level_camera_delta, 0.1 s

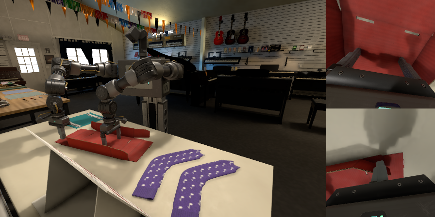R -584 409 783, 0 100 -1, -94 0 35, 0. L -296 440 768, 0 100 0, -35 0 -94, 108. Base. Camera 1254, -1 30 95, 100 2 0

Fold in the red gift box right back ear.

R518501512501500500501 L501511499500500500499
